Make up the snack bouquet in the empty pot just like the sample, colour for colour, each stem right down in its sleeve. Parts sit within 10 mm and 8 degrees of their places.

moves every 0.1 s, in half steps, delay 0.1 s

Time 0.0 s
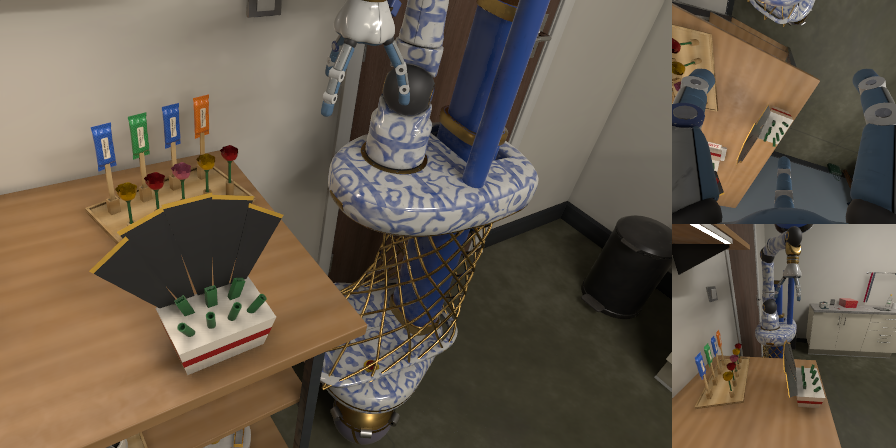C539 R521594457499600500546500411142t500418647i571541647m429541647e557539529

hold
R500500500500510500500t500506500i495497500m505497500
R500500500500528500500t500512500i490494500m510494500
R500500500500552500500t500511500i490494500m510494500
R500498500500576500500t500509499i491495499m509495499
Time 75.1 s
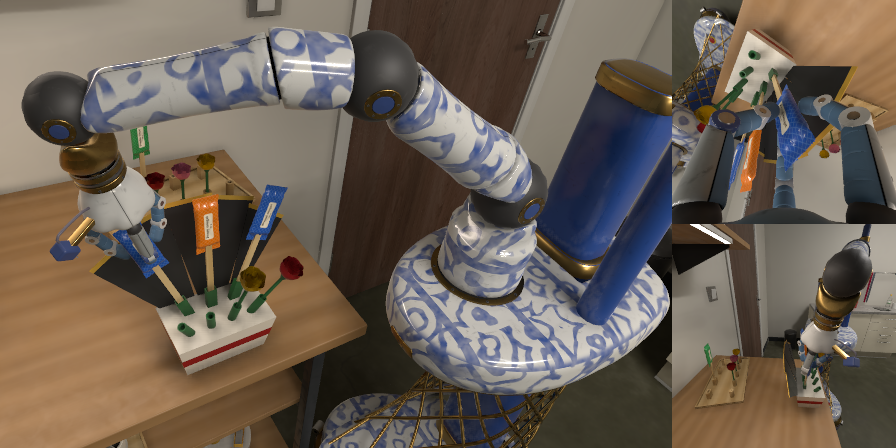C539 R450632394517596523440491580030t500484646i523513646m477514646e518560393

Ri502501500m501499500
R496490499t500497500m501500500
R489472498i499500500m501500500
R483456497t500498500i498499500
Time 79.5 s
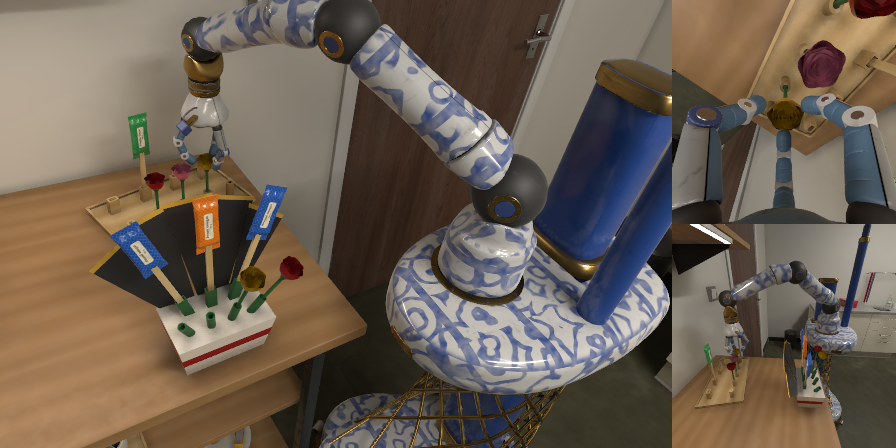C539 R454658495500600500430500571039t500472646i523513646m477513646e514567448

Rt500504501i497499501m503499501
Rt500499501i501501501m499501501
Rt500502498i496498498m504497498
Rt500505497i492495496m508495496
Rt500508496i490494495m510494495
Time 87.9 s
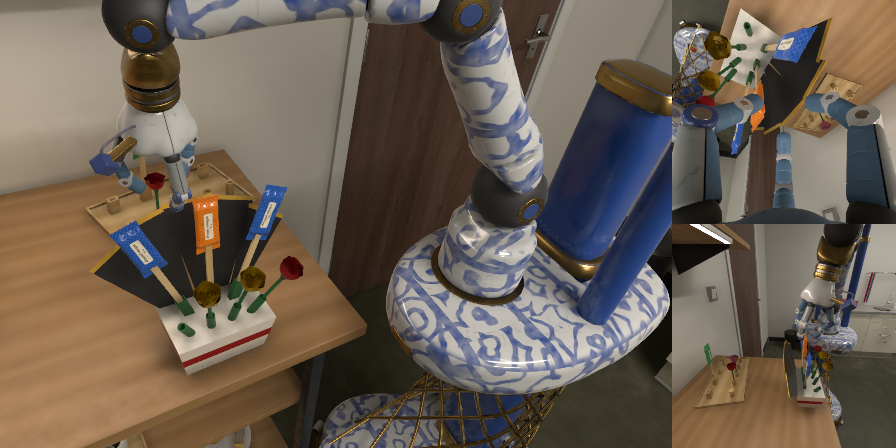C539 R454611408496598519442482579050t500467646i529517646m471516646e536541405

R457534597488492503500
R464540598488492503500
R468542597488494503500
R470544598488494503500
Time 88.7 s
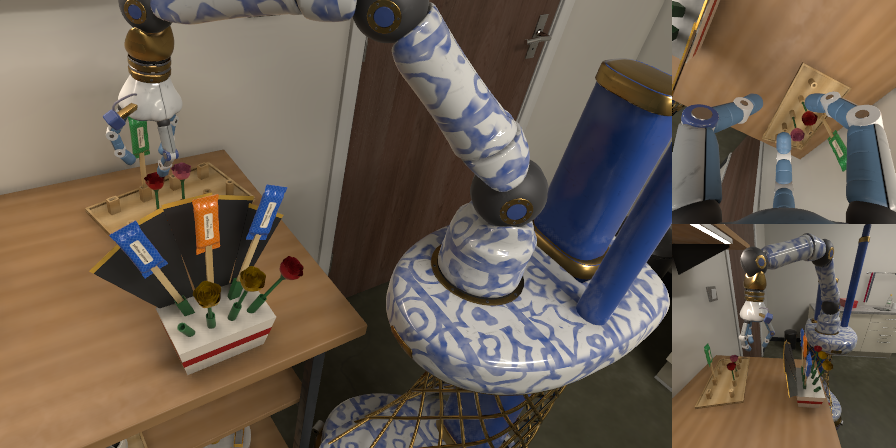C539 R440629449492600501433494574050t500467646i529517646m471516646e521551427

R475552595490494502500
R476558589490494502500
R478564578493496504500
R482568567495496503500
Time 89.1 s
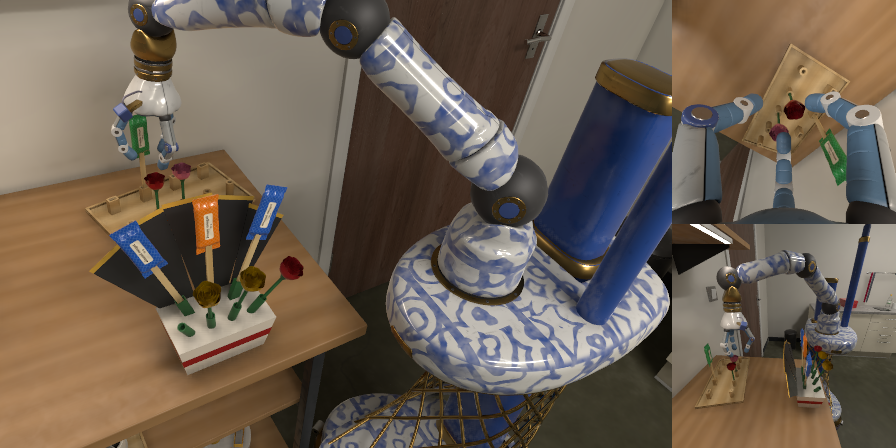C539 R435639466492599494431499572050t500467646i529517646m471516646e515561437

R489558543495496503500
R494542522
R498522509
hold
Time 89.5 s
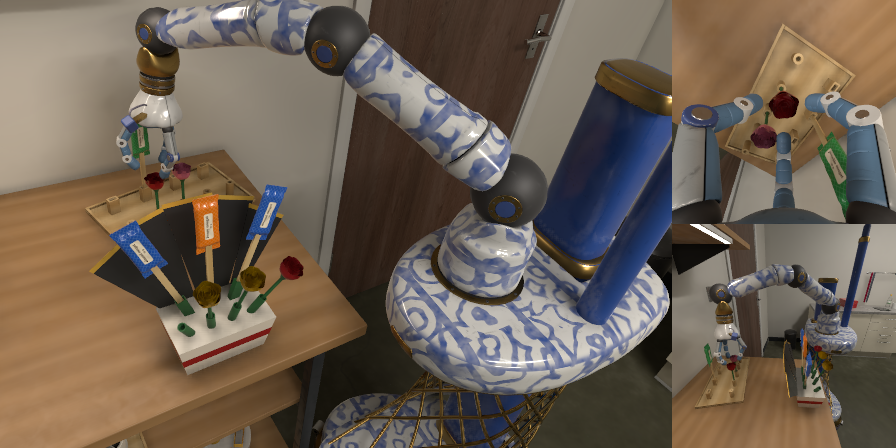C539 R433650474491599490429500571050t500467646i529517646m471516646e511572446

R500500500
hold
R500502500
R500516502
R501532504t500502500i498499500m502499500
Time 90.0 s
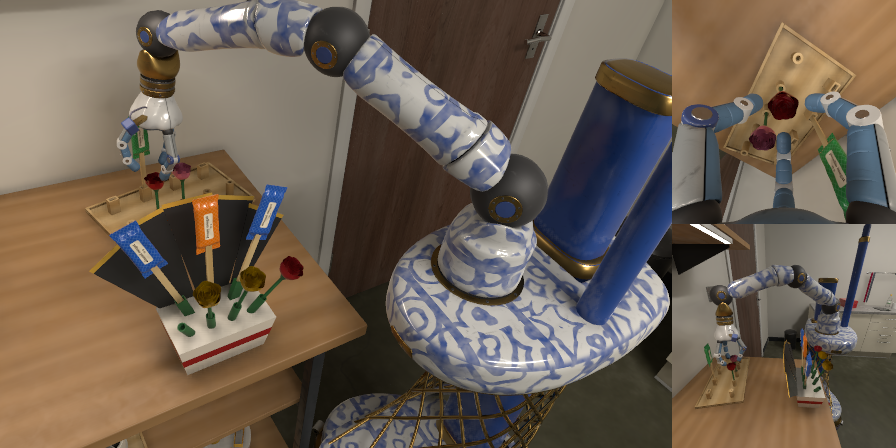C539 R433651474490599491429500571050t500467646i529517646m471516646e511572446

R500534502t500501500
R500526500t500505499i494496498m506496498
R502514500t500503500i498499500m502499500
Ri497498500m503498500
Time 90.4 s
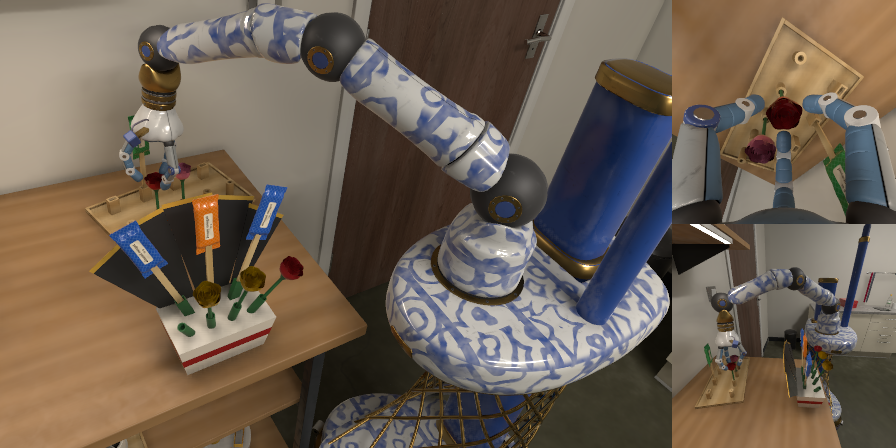C539 R433658474490599490429500571043t500470646i525515645m475514646e510574446

Rt500500501i501501501m499501501
Rt500501500i498499500m502499500
Rt500505498i494496498m507496498
Rt500504500i497498500m503498500
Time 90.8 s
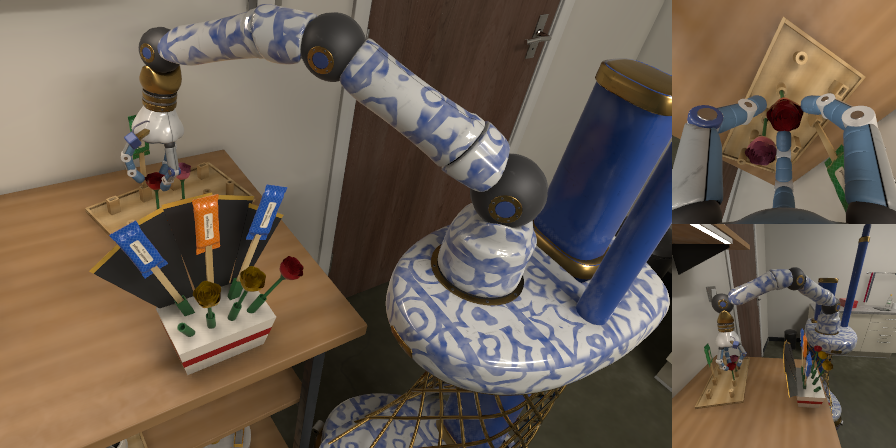C539 R433658474490599491429500571041t500471646i524514646m476514646e510574446

Rt500503501i498499501m503499501
Rt500499500m500500501
Rt500502499i495497498m505497498
Rt500506497i490495495m509495495
Ri490495495m509495495
Rt500508497i490495496m510495496
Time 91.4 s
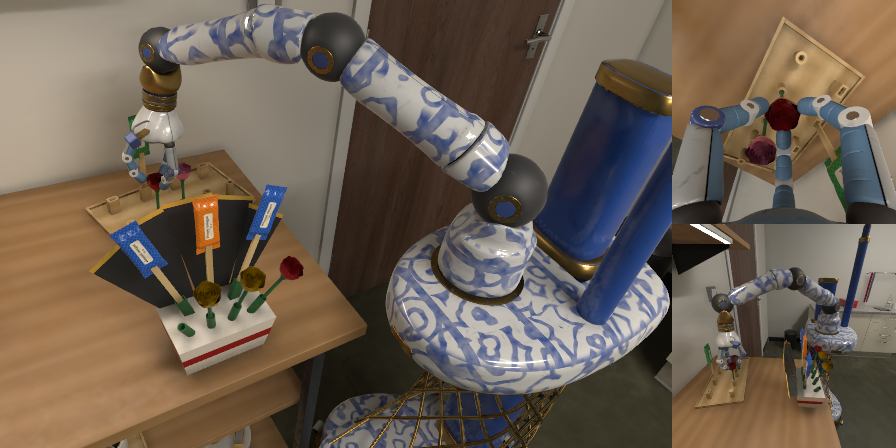C539 R433658474490599491429500571033t500474646i521512645m480511645e510574446

hold
Ri491495497
Rt500507498
hold
R500496500
R500478500
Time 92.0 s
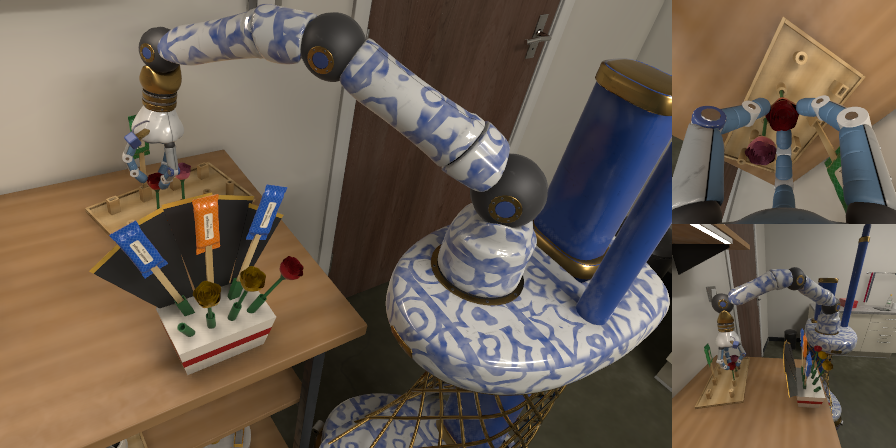C539 R433658474490599491429500571031t500475645i520512645m480511645e510574446

R500458500
R500438498
R501426494502500500500
R505414474504502499500
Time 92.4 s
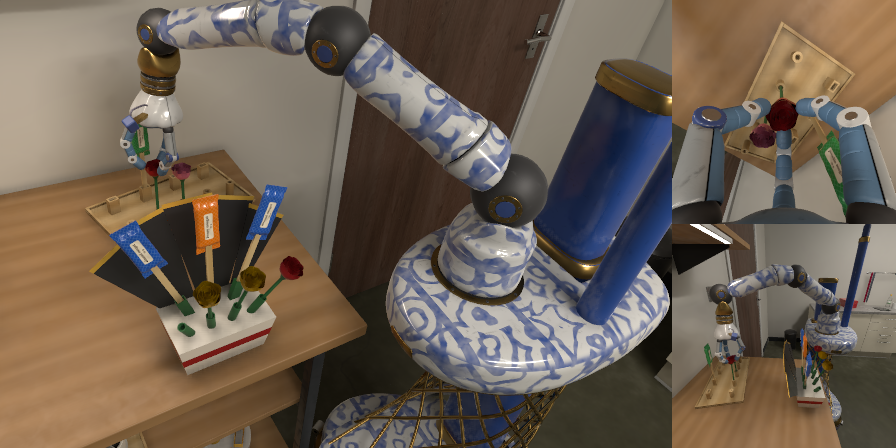C539 R433648474490599491429499571031t500476645i520511645m480511645e511572446

R512412452506504499500
R517416437507504496500
R519420426507504496500
R520426420509506496500
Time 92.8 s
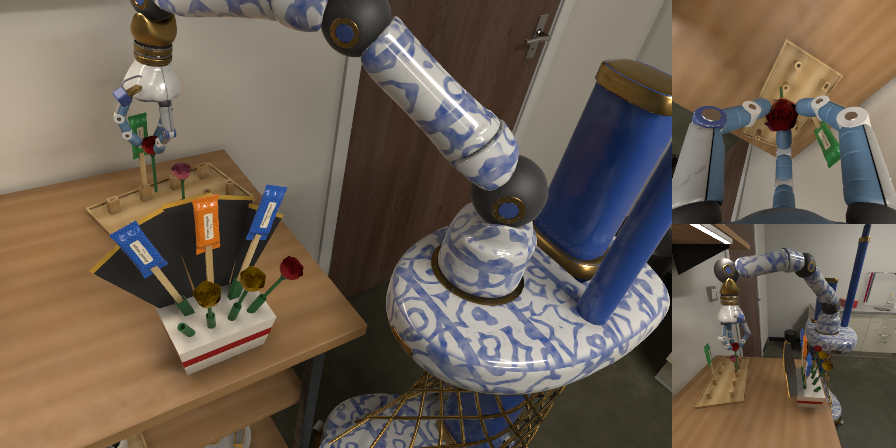C539 R436628462491600497432496573031t500476645i520511645m480511645e517558435

R520430414509506496500
R520432412511506496500
R519434414511506496500
R520436412511506494500
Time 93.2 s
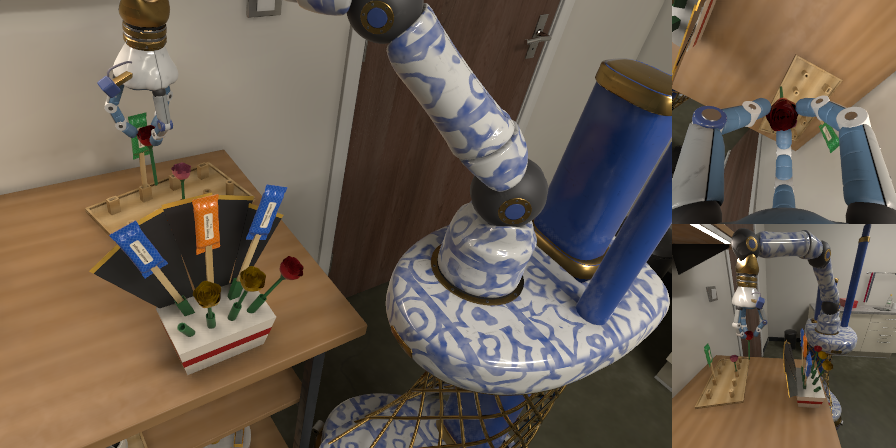C539 R440615446493600504434492575030t500476645i520511645m480511645e522550426

R522440411511508494500
R525444407511508496500
R527450404511508496500m508494497
R530458402513508493500
